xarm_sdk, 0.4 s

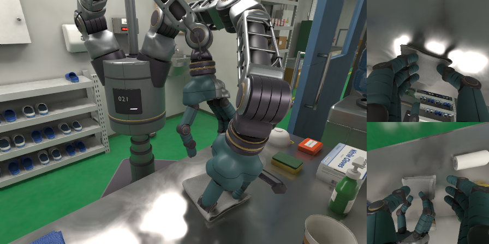R 568 422 125, 20 14 -97, -56 83 0, 113, tips 0 -72 232, 37 69 235, 0 70 235, -37 69 235. L 720 450 46, -31 -12 -94, 78 -61 -18, 56, tips 0 43 231, 37 -41 235, 0 -42 235, -37 -42 235. Camera 1198 377 493, -91 -7 -42, -8 100 1
right.set_servo_cartesian([568.3, 421.6, 124.7, 180.0, 14.1, -145.8])
right.set_gripper_position(478)
right.move_thumb(0.0, -72.0, 232.1)
right.move_index(36.8, 69.3, 234.9)
right.move_middle(0.0, 69.7, 234.5)
right.move_ring(-36.8, 69.3, 234.7)
left.set_servo_cartesian([720.2, 450.1, 45.6, -169.4, 16.5, 55.0])
left.set_gripper_position(236)
left.move_thumb(0.0, 42.7, 231.4)
left.move_index(36.8, -41.2, 234.7)
left.move_middle(0.0, -41.7, 234.5)
left.move_ring(-36.8, -41.8, 234.5)

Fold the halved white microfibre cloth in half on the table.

right.set_servo_cartesian([568.7, 421.9, 124.4, 180.0, 14.1, -145.8])
right.set_gripper_position(482)
right.move_thumb(0.0, -72.8, 232.1)
right.move_index(36.9, 69.8, 234.9)
right.move_middle(0.0, 69.9, 234.5)
right.move_ring(-36.9, 69.8, 234.7)
left.set_servo_cartesian([717.2, 455.1, 43.4, -170.1, 16.8, 53.1])
left.set_gripper_position(306)
left.move_thumb(0.0, 55.2, 232.4)
left.move_index(36.9, -50.9, 234.6)
left.move_middle(0.0, -46.7, 234.6)
left.move_ring(-36.9, -46.8, 234.6)
